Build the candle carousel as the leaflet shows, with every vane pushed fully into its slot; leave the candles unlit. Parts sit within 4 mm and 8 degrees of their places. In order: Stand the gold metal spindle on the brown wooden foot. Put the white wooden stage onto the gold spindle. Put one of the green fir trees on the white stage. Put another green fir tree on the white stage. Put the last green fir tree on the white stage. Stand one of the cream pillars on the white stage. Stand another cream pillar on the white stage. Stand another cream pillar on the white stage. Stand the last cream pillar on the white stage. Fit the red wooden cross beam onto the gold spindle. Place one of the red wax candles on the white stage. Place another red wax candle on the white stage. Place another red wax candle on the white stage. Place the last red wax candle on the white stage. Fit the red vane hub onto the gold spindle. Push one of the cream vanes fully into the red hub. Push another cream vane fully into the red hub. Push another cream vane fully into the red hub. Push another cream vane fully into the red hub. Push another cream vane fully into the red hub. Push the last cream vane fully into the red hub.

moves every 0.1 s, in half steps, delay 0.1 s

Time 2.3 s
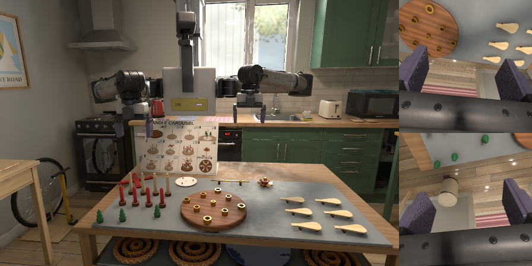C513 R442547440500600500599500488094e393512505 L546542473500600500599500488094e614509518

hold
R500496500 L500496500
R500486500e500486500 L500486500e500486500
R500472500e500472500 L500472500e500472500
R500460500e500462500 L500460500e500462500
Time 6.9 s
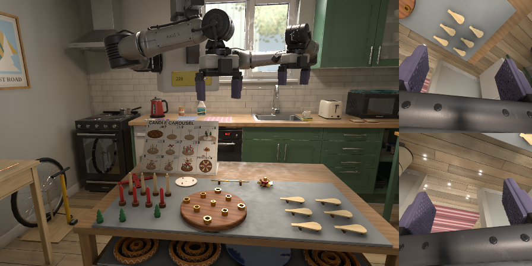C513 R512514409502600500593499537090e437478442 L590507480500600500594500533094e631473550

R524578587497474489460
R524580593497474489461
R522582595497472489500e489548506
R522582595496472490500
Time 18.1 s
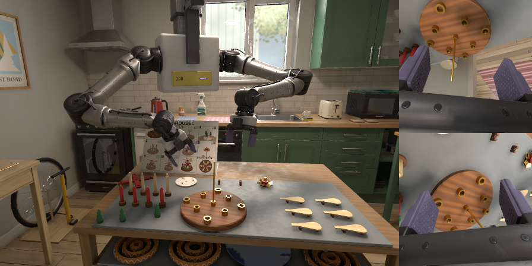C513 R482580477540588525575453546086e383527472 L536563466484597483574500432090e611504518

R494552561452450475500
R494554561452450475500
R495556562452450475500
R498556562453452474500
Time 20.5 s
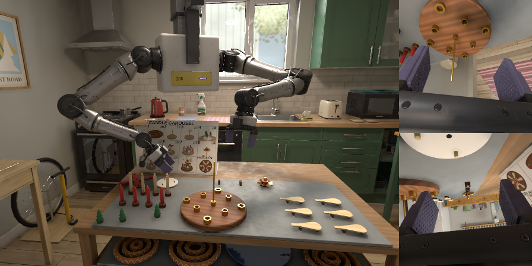C513 R461603504567575500500500600086e361527495 L536563466484597483573500432090e611504518

R491538497
R499524501
hold
hold
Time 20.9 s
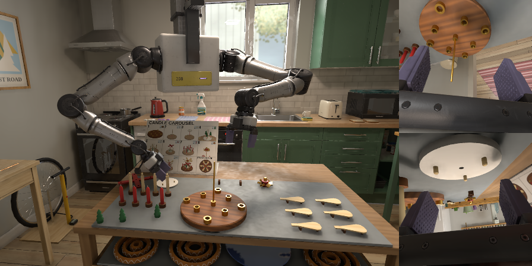C513 R458610503567574500500500600086e361528497 L537563466484597483574500432090e611504518

hold
R499516499
R496530499500502500500
R496528499
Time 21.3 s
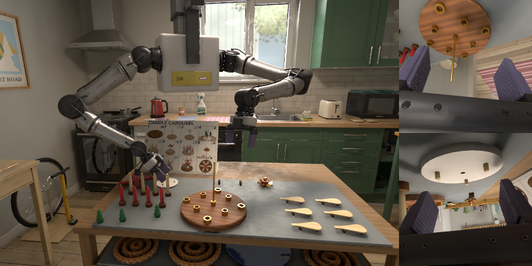C513 R457612503567574500500500600086e361528497 L537563466484597483574500432090e611504518

R497520500
R500512500
hold
hold
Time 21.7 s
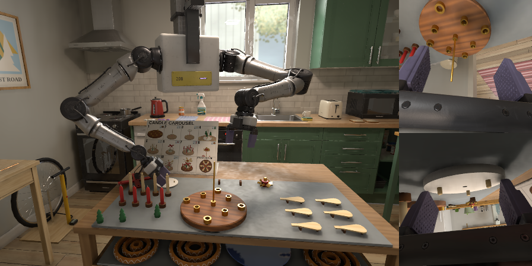C513 R457616503567574499501500600086e362531499 L537563466484597483574500432090e611504518

R499500499500500500469
hold
hold
hold
hold
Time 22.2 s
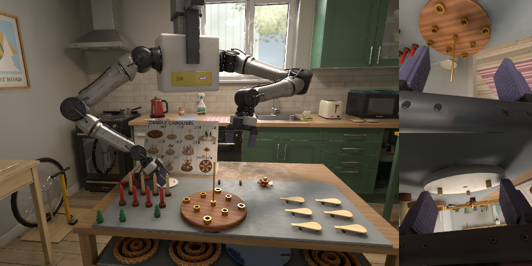C513 R457616503567574499501500600085e362531499 L537563466484597483574500432090e611504518

hold
hold
hold
hold
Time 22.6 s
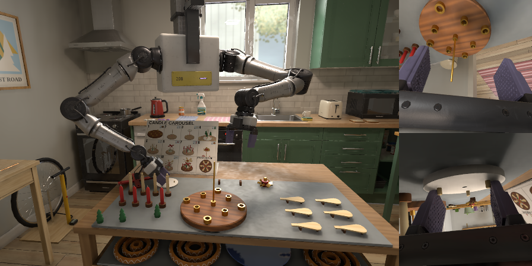C513 R457616503567574499501500600063e362531499 L537563466484597483574500432090e611504518

hold
R500486500
R500470500
R503448497500496500500e493468473
R511430491500494500500
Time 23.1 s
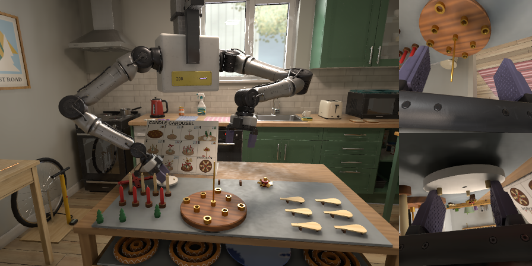C513 R457612503567574500501500600063e361529498 L537563466484597483573500432090e611504518

R529414473501488501500
R546408459501484501500
R560412439500484500500
R566422427500488500500
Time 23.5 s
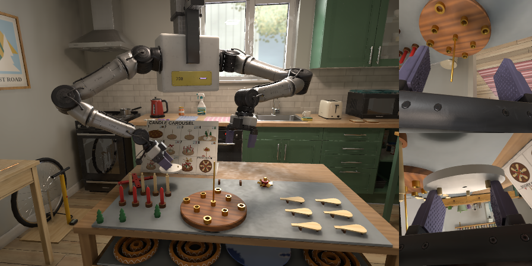C513 R464593496566575506491500600063e363519485 L537563466484597483574500432090e611504518

R570428420500492500500
R571430419501494499500
R571434416501494499500
R571434416499494499500e566442430
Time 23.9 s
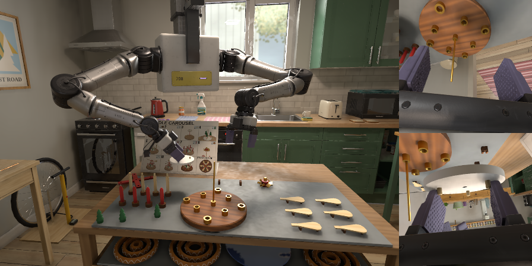C513 R479577478566575510485499599063e374509467 L537563466484597483574500432090e611504518

R571436416e571438436
R573438414500496500500e573436443
R574442413500494500500
R573448414500492500500
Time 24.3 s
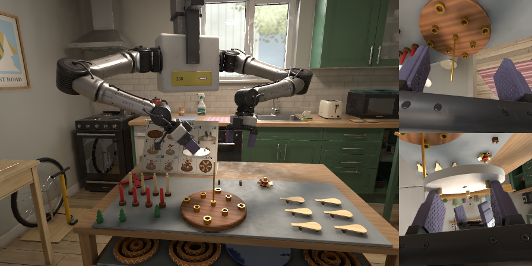C513 R495563459565575513481500598063e389496453 L536563466484597483574500432090e611504518

R563472427500490500500
R550498446501488499500
R531518471501492499500
R511526489499496499500
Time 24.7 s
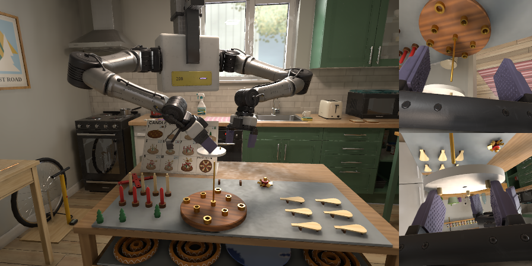C513 R508559445564574518473499596063e403491447 L537563466484597483574500432090e611504518

R501526496
R500524500
R500514500
hold
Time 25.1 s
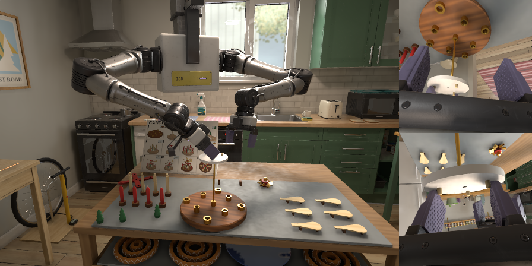C513 R509564444564574518472500596063e406496447 L537563466484597483574500432090e611504518

hold
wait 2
R503502497
R506504494501502501500
R507506496
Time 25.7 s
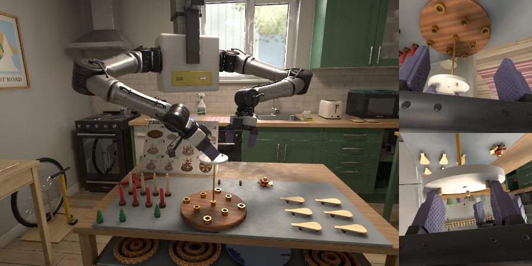C513 R509565444564574518472500596063e406496447 L537563466484597483574500432090e611504518

R504508499
R500510500
R499510499
R501510499
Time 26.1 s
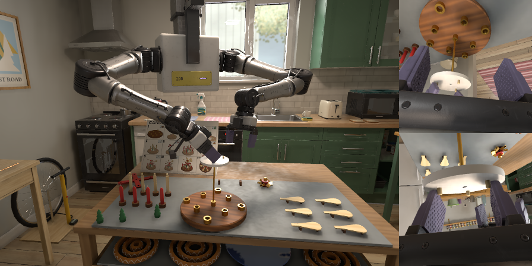C513 R510567443564575518473500596063e407498447 L537563466484597483574500432090e611504518

R500510500
R500510500
R500510500
R500506500
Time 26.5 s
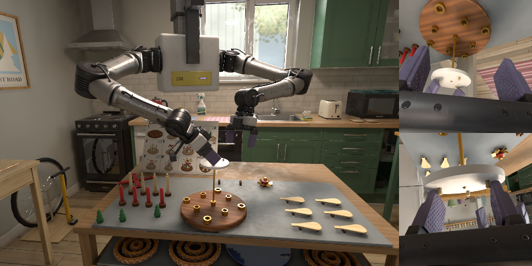C513 R510569443564575518473500596063e407499447 L537563466484597483574500432090e611504518

hold
hold
hold
R500518500e506506500
R499540501e509518503
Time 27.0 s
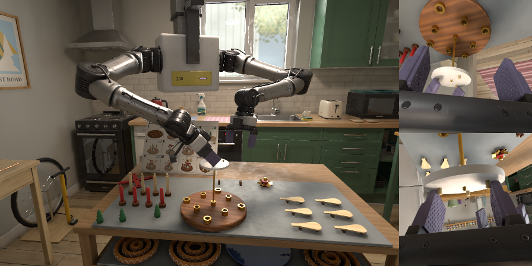C513 R510569443564575518473500596063e408500447 L537563466484597483574500432090e611504518

R497554503
R496562504499502499500
R497566503
R497566503
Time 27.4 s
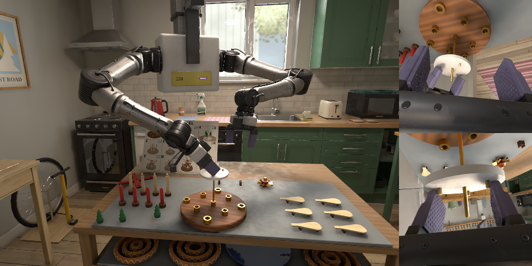C513 R509580444565574518473500596063e409506449 L537563466484597483574500432090e611504518

R499564501
R499564501e516542515
R497562500e517542517
R499558499e514542520
